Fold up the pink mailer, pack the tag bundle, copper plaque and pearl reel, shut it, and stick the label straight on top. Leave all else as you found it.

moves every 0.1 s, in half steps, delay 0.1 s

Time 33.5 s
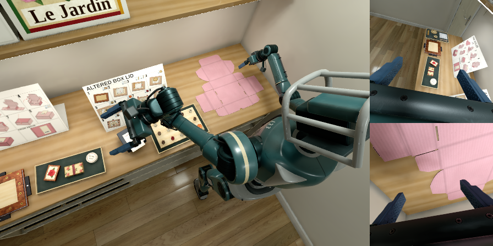C566 R629735466478593529410492458110e659695378 L454630301414542471469502595110e502678338

L510452636468528541500e456536415
L516472625493520541500e460518424
L518492611508516536500e467508434
L519508597516516530500e470500441
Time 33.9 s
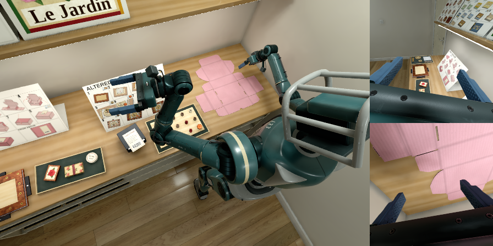C566 R629735466478593529410492458110e659695378 L456621328402510481483517597110e493686321

L517520589521516526500e473494446
L515534581521516521500e475492450
L513546576521518517500e477490451
L511556566518518511500e481488454
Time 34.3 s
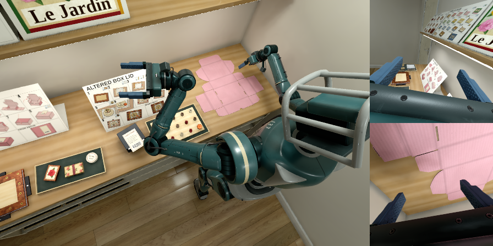C566 R629735466478593529410492458110e659695378 L460627347400494492492503600110e488685309

L508564556517516508500e482486456
L506572546515514504500e482484457
L502576537512514501500e485484458
L499578527511512499500e487482462
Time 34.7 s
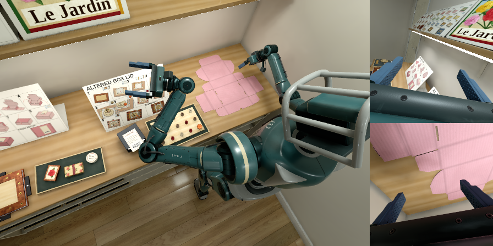C566 R629735466478593529410492458110e659695378 L461641358401489503503492600110e484683300

L498576519510510498500e487480466
L496574511509508496500e488482470
L495570504507506497500e492486473
L495566498506506495500e493484475
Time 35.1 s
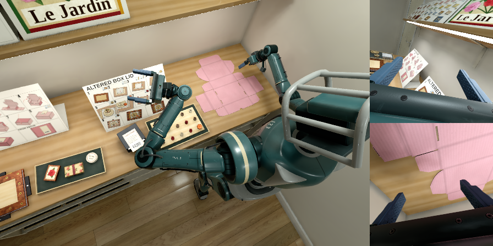C566 R629735466478593529410492458110e659695378 L461657361401490509510485598110e481679292

L493558494506504495500e494486477
L494550492505502496500e494486483
L494544492503502497500e496488486
L496534491503500497500e497492488
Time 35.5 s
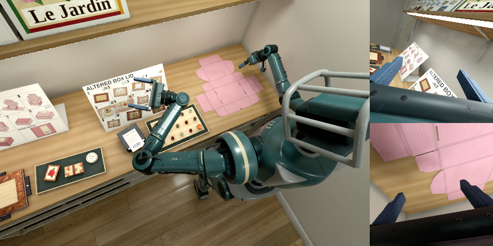C566 R629735466478593529410492458110e659695378 L459669360401492511512481597110e480676288

L497526493e498496492
L497516495502500499500
hold
L499502498
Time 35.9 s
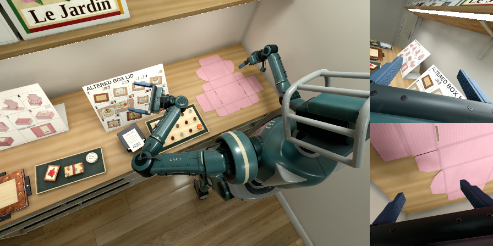C566 R629735466478593529410492458110e659695378 L459674359401493511512480597110e480675286

hold
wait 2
L501500502
L501500506500502500500
L503498516501506502500
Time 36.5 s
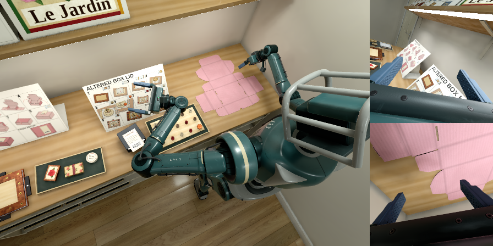C566 R629735466478593529410492458110e659695378 L459674359401493511512480597110e480675286

L505496529500512504500
L507494543501516506500
L511492557500522509500
L519490569499526512500
